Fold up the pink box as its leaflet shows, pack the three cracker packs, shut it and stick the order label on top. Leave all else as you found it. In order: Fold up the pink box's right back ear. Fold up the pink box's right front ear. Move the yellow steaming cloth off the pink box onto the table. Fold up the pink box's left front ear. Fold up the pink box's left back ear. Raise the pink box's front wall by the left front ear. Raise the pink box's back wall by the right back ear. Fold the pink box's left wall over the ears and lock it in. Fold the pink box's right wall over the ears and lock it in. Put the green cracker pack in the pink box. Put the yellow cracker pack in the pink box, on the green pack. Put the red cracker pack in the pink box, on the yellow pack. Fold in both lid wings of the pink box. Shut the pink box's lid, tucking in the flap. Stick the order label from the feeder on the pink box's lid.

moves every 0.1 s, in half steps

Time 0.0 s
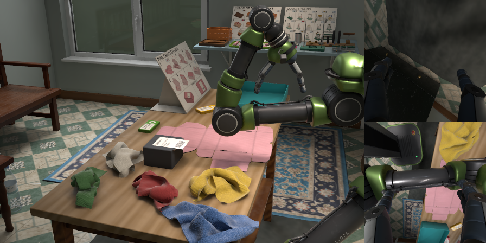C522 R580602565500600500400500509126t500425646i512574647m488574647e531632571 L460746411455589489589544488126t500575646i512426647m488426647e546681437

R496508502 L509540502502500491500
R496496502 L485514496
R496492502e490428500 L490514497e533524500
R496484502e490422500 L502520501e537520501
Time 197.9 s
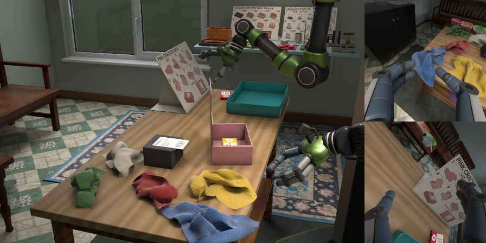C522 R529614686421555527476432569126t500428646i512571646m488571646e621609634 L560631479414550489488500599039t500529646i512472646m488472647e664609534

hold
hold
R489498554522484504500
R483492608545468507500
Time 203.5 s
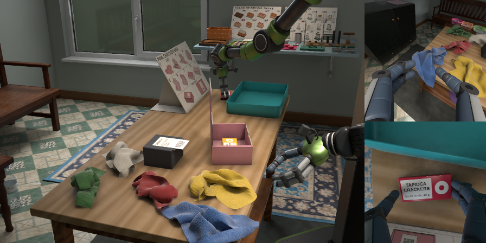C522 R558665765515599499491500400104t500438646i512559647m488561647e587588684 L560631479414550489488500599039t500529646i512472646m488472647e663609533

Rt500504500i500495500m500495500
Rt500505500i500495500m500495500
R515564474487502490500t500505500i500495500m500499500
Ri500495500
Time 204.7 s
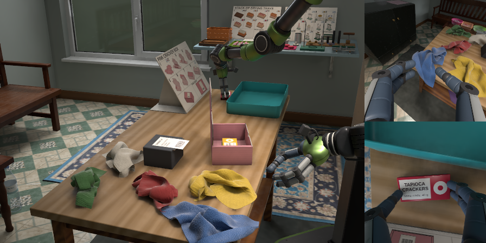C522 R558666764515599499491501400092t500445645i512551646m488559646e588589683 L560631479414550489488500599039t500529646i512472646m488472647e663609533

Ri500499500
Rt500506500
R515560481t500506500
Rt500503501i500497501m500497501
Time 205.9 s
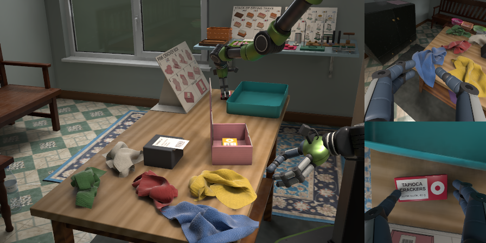C522 R558666763515599499491500400110t500438647i512565647m488567647e588589683 L560631479414550489488500599039t500529646i512472646m488472647e663609533

Rt500485497i500504499
Rt500489497m500501500
hold
Rt500499500
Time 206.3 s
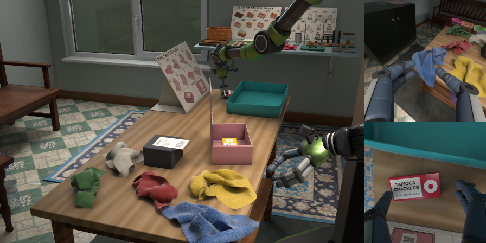C522 R558665765514599501491502400126t500424644i512569646m488569646e588588684 L560631479414550489488500599039t500529646i512472646m488472647e664609534

R521570476t500505501
R522572469t500506502
R518570466t500505501
R514564468t500504501
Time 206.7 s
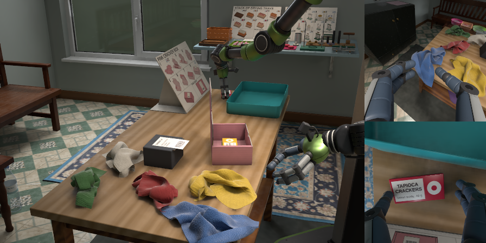C522 R559667765515599498491499400126t500425644i512569646m488569646e588589683 L560630481414550489488501599039t500529646i512472646m488472647e663609533

R509556472t500506502
R503544480
R503544487t500507503
R502546491t500509504m500498502
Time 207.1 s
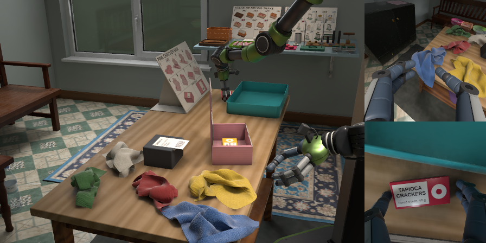C522 R560669763516599495491497400126t500423643i512569646m488570646e588590682 L560631479414550490488500599039t500529646i512472646m488472647e661609531

Rt500511504
Rt500513505m500498502
Rt500515505
Rt500514505
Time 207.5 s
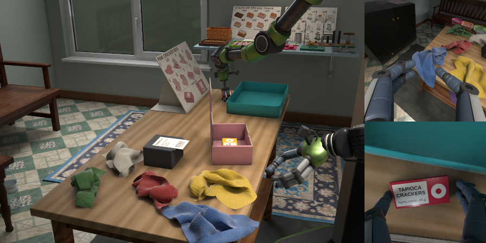C522 R560669762516599496491498400124t500428645i512569646m488570647e588589683 L559631478414550490488500599039t500529646i512472646m488472647e662609532

R507550498t500512504
Rm500499500
Rt500496498m500500499
Rt500492497m500501499
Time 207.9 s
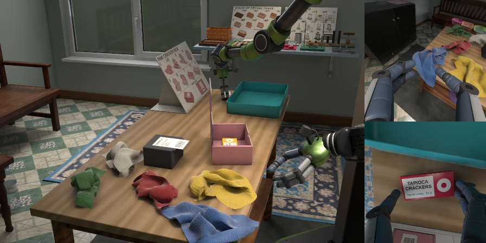C522 R558666764513599500491502400112t500439648i512569646m488568647e588588684 L560631478414550489488500599039t500529646i512472646m488472647e664609534

R524580473
hold
R521580463
R518574463t500499500
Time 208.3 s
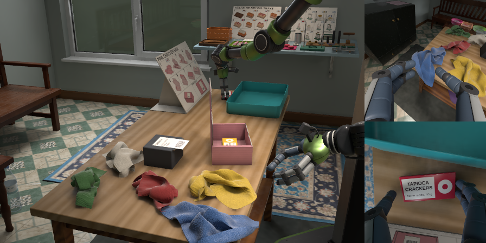C522 R559667766514599499491500400121t500431646i512569646m488569646e588588684 L561630480414550489488501599039t500529646i512472646m488472647e663609534

hold
R510558470
R508556470
R505550476m500498501
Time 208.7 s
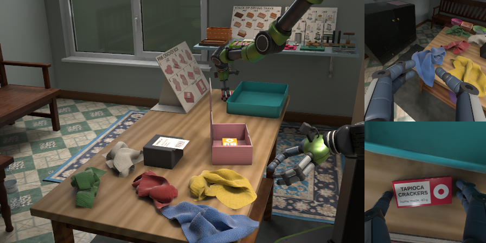C522 R560669763516599496492497400126t500423643i512569646m488572645e587589683 L561630480414550489488500599039t500529646i512472646m488472647e661609532

R500542487t500509503m500496502
R500536493498502496500t500511504
R501532496t500514505m500497502
R500532500t500514505m500497502
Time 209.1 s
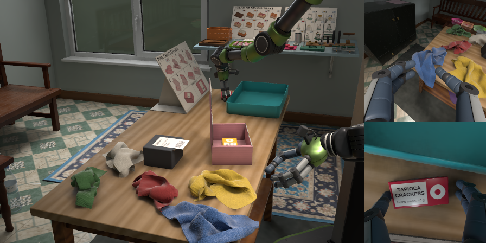C522 R560669762516599496491497400126t500425644i512569646m488569646e588590682 L559631479414550490488500599039t500529646i512472646m488472647e661609532

Rt500512505
Rt500508503
Rt500500501m500501499
Rt500495498m500502499
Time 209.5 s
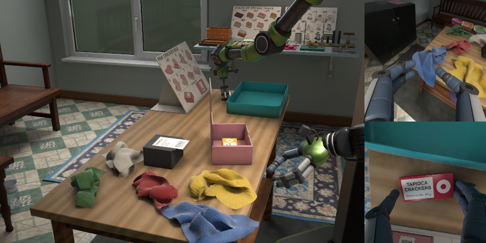C522 R558666763514599500491501400114t500437648i512569646m488567647e588589683 L560631478414550489488500599039t500529646i512472646m488472647e663609533

Rt500494497
Rt500495498
R518570476
R518572473
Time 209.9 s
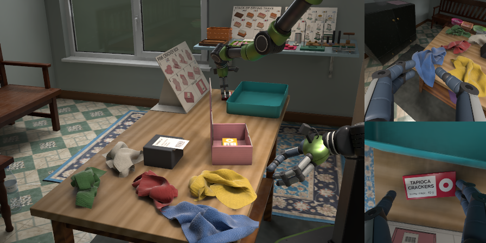C522 R558665765513599500491501400122t500430646i512569646m488570646e588589683 L560630480414550489488500599039t500529646i512472646m488472647e664609534

R516572472
R514568473
R512562474
R511558476
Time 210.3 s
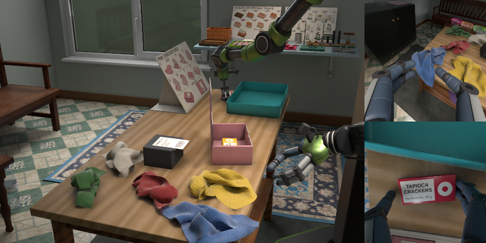C522 R559669764515599498491500400122t500430646i512569646m488569646e588589682 L560630480414550489488500599039t500529646i512472646m488472647e663609533

hold
hold
R506546482
R504542488t500504501
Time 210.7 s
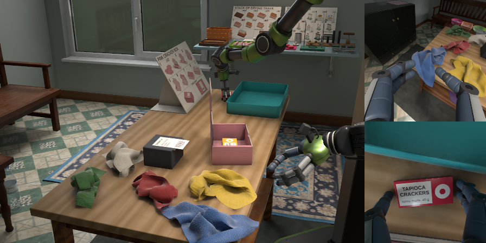C522 R560669762516599496491497400126t500424643i512569646m488570646e588590682 L560630479414550489488500599039t500529646i512472646m488472647e662609532

R501536496t500507502m500498501
R500532500t500510503
R500530500498502496500t500511504m500498502
Rt500510504m500497502
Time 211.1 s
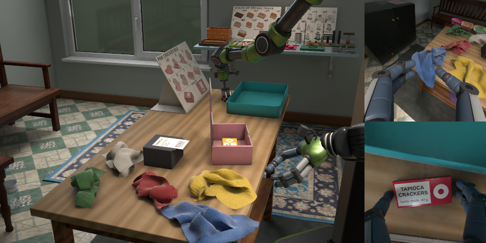C522 R560669762516599496491498400125t500428644i512569646m488570646e588590682 L559631479414550490488500599039t500529646i512472646m488472647e662609532

R502532501t500508503
Rt500505502
R507540498t500499500m500500499
Rt500496498m500501499
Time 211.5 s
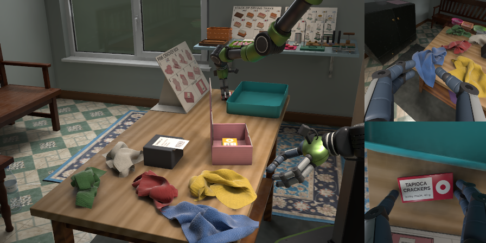C522 R559667763514599499491500400116t500435647i512569646m488567647e588590682 L560631479414550489488500599039t500529646i512472646m488472647e663609533

Rt500495498
hold
hold
R515562481
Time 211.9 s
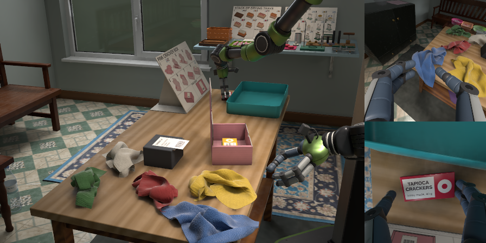C522 R559666764514599499491500400121t500430645i512569646m488569647e588589683 L560631479414550489488500599039t500529646i512472646m488472647e663609533

R515566481
R516568479
R516568479
R516566479
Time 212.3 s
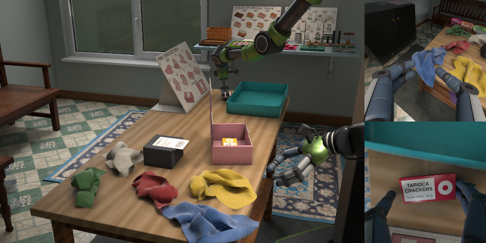C522 R559668764514599499491501400121t500430645i512569646m488569647e588589683 L560631479414550489488500599039t500529646i512472646m488472647e663609533

R516564479
hold
hold
Rt500505500i500495500m500495500
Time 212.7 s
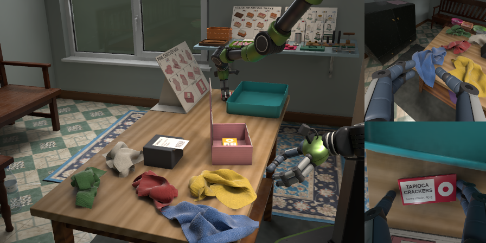C522 R559668764514599499491501400121t500430645i512569646m488569646e588589683 L560631479414550489488500599039t500529646i512472646m488472647e663609533

Ri500494500
R513560480t500505500i500494500m500495500
R513560480t500505500i500495500m500494500
Rt500505500i500494500m500494500
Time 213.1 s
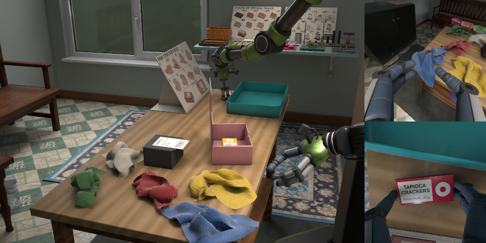C522 R559668764514599499491501400110t500436645i512562646m488565646e588589683 L560631479414550489488500599039t500529646i512472646m488472647e663609533

Rt500503500i500499500m500493501
Rt500499500m500493501
Rm500497501
Rt500506501i500494501m500495501
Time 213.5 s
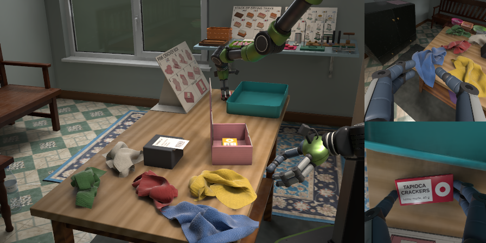C522 R559668764514599499491501400108t500436645i512562646m488562646e588589683 L560631479414550489488500599039t500529646i512472646m488472647e663609533

R514562478t500513502i500490502m500492502
R514562478t500517502i500488502m500488502
Ri500488502m500487502
R514560478t500513501i500487501
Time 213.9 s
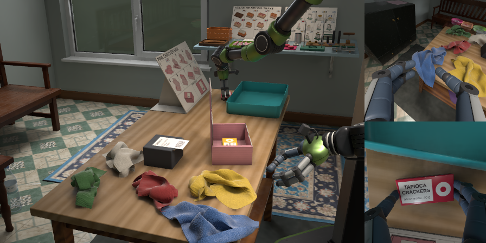C522 R559668764514599499491500400104t500440646i512561646m488562646e588589683 L560631479414550489488500599039t500529646i512472646m488472647e663609533

hold
hold
R514562478
hold
